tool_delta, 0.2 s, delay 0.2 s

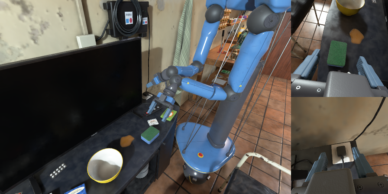R 42 498 927, -57 66 50, 66 0 75, 60. L 62 505 577, -49 67 -56, -75 0 66, 88. Camera 1370, 0 55 83, 100 0 0

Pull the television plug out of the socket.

R471500525 L473500525
